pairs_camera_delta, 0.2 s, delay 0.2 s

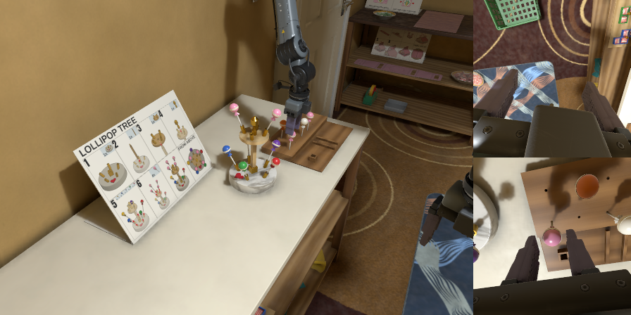R 198 -104 1369, -6 80 60, 52 -49 70, 40. L 373 163 655, -1 82 57, -68 -42 60, 94. Base. Camera 814, 1 -82 -57

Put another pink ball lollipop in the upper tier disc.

R: position x=-2 y=+21 z=+15 rotation rx=+0.1 ry=+0.0 rz=-0.2 | L: position x=+0 y=+0 z=+0 | base forward=+0 left=+0 turn_left=+0.0
